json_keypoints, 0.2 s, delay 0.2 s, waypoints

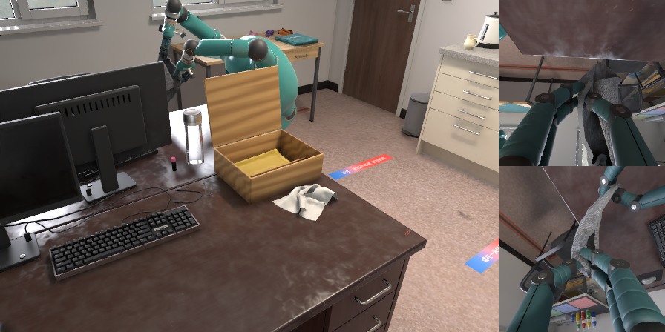R 549 -15 331, 25 -15 -96, 48 88 -1, 0, tips 0 -5 146, 12 4 147, -12 4 148. L 510 74 222, 1 -63 -78, 100 0 1, 0, tips 0 5 146, 12 -4 148, -12 -3 147. Base. Camera 1264 1796 810, -48 -71 -51, -83 56 1
{"right": {"points": [518.7, 2.7, 445.9, 544.2, -23.8, 331.3, 553.8, -6.3, 331.1], "thumb": [0.0, -4.8, 145.7], "index": [11.5, 4.3, 147.1], "middle": [-11.5, 3.9, 148.2]}, "left": {"points": [509.4, 149.7, 315.2, 520.3, 74.4, 221.9, 500.3, 74.4, 221.7], "thumb": [0.0, 5.2, 146.3], "index": [11.5, -3.7, 147.5], "middle": [-11.5, -3.5, 147.5]}, "base": [0.0, 0.0, 0.000]}

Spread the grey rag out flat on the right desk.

{"right": {"points": [530.8, -0.6, 434.4, 559.5, -20.5, 319.2, 565.2, -0.9, 319.0], "thumb": [0.0, 11.3, 137.4], "index": [11.5, -8.1, 140.7], "middle": [-11.5, -12.3, 140.1]}, "left": {"points": [531.0, 171.5, 331.7, 542.4, 103.4, 233.1, 521.9, 103.4, 232.8], "thumb": [0.0, -13.2, 136.4], "index": [11.5, 11.1, 139.7], "middle": [-11.5, 11.1, 140.3]}, "base": [0.2, -0.2, 0.000]}
